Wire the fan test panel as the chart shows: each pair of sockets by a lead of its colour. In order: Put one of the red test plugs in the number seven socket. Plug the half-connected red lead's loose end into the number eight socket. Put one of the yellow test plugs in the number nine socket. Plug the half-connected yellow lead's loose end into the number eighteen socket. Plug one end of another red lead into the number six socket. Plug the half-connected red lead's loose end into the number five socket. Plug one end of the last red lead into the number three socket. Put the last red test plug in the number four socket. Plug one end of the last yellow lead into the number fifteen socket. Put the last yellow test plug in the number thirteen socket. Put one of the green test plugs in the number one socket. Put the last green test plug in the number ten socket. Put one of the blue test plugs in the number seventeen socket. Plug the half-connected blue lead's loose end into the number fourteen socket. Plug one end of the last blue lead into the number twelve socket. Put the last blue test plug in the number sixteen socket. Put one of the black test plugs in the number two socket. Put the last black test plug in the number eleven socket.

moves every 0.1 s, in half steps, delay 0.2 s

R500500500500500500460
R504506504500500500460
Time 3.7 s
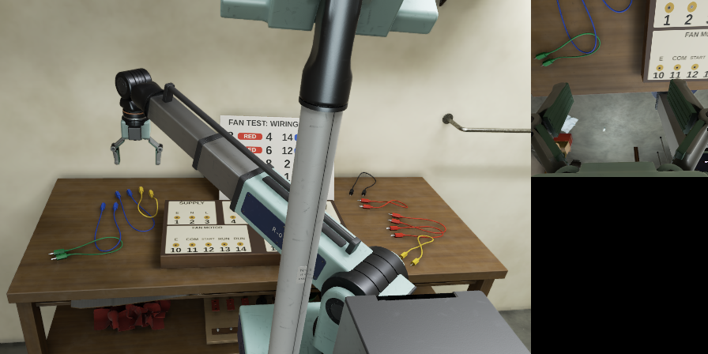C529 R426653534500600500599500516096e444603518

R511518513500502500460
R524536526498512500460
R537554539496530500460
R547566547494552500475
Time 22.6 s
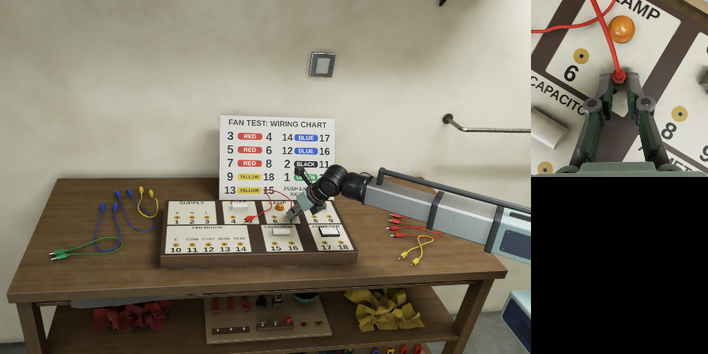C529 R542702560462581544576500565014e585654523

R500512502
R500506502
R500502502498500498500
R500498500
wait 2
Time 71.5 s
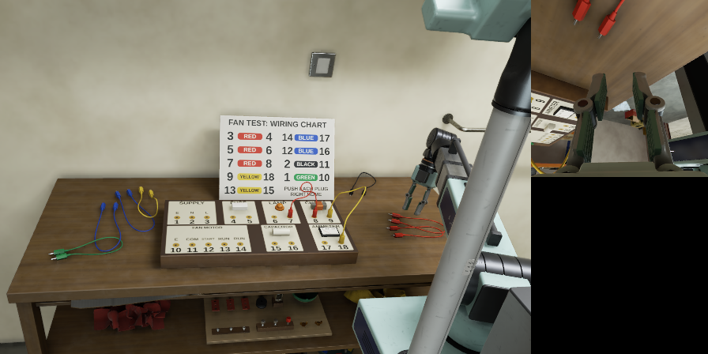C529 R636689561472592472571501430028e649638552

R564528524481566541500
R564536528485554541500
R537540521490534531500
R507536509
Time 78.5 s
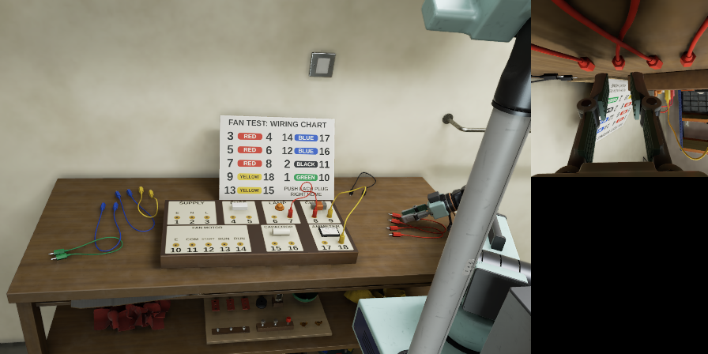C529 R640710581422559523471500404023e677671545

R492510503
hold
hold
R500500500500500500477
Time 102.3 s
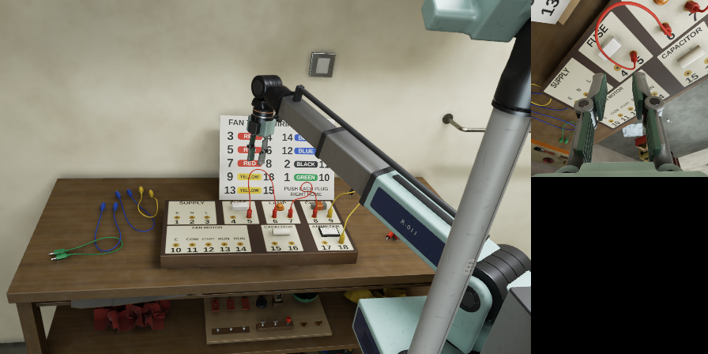C529 R508662573494599492582500443027e526610559

hold
B500498500
B500492500
B500483500
B500474500
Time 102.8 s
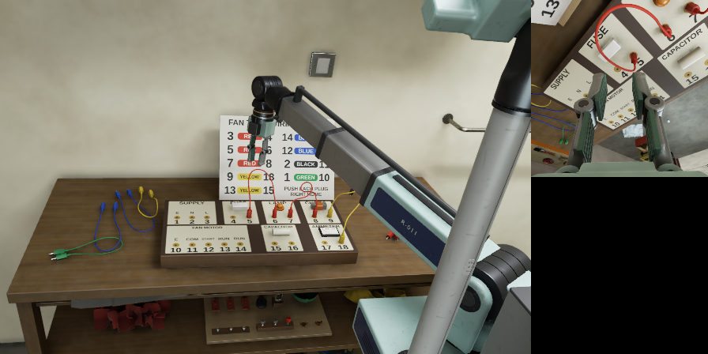C529 R509663574494600492582500443027e527611559

B500465500
B501457500
B501450500
B500444500
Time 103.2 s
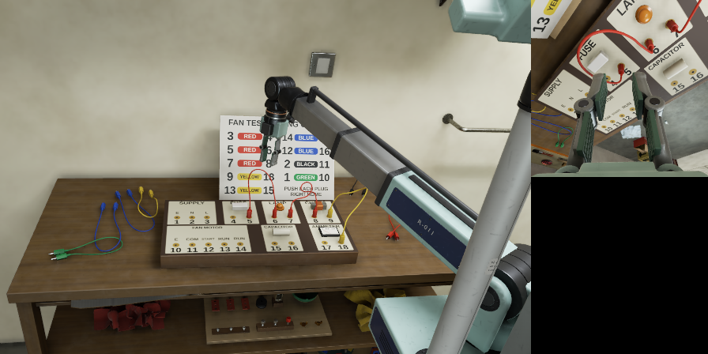C529 R520663575495600492582500443027e536611560

B501438500
B501434500
B501431500
B501429500
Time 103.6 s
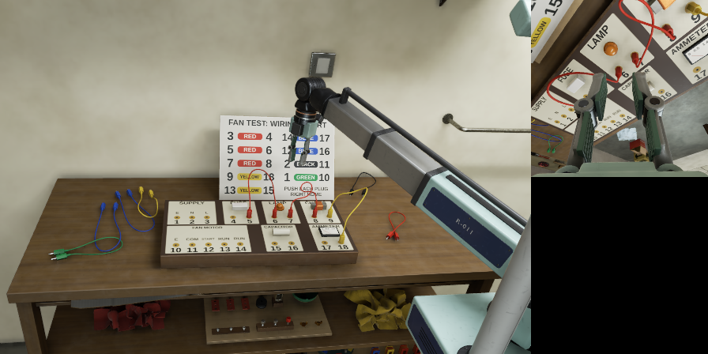C529 R544663580494600492582500443027e559611564

B501428500
B501428500
B501430500
B501432500
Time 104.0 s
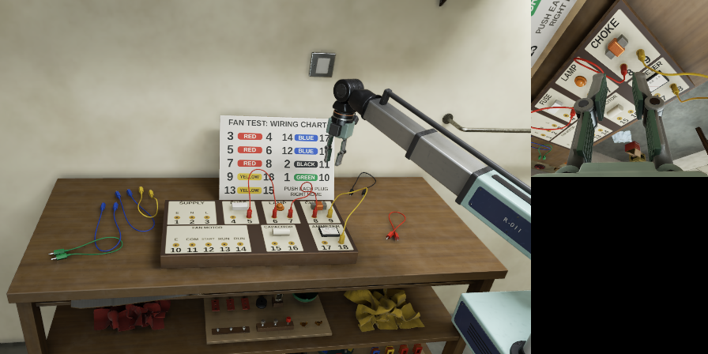C529 R574663585494600492582500443027e589611569

B501436500
B501440500
B501446500
B500453500
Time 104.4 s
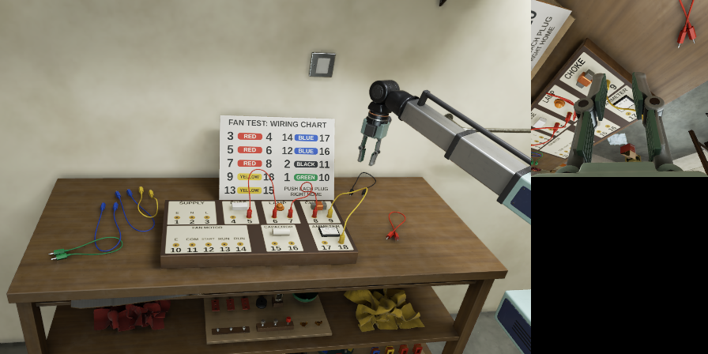C529 R602663590494600492582500443027e617611574

B500461500
B501469500
R498502502 B501477500
B500486500
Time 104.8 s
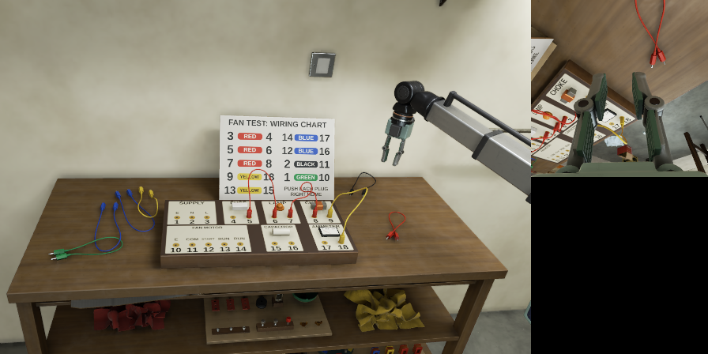C529 R620662592494600492582500443027e638611578

hold
hold
R498504500 B500500500
R505514492
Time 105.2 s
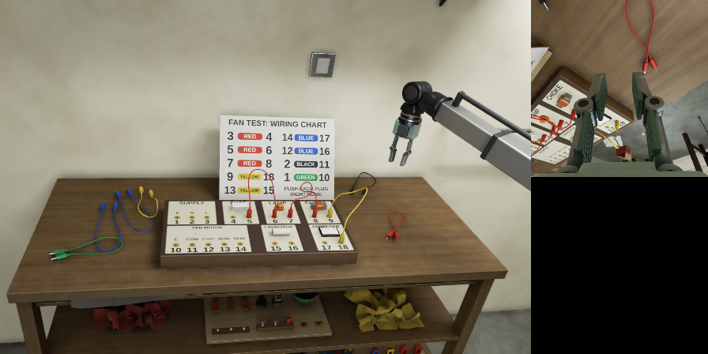C529 R626663594494600492582500443027e644611579

R509528487496500504500
R516554475483502513500
R522574469466504524500
R528588466450508535500
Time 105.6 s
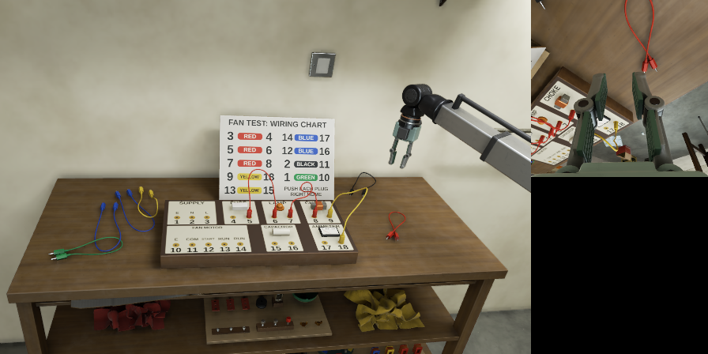C529 R627665592493599491582500443027e645613578

R530592466439508544500
R528592466434510550500
R531592464434510552500
R531594462439508548500
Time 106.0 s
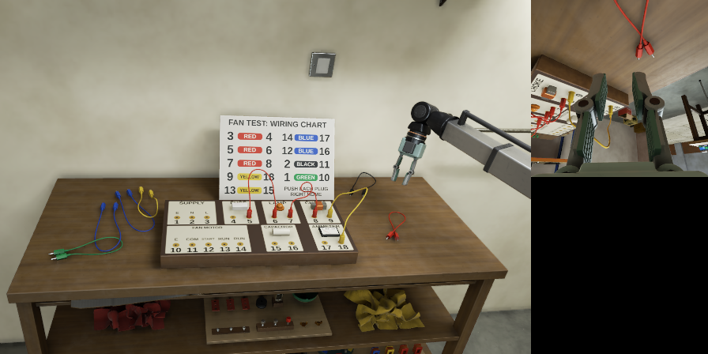C529 R631680587474590465580500440027e657628584

R529594462447508542500
R522580467466506530500
R516560473
R509536483494500506500
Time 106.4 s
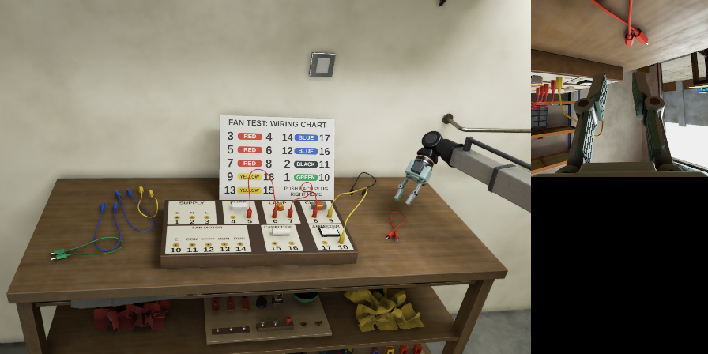C529 R636695581451564441577500436027e673654592

hold
hold
hold
hold
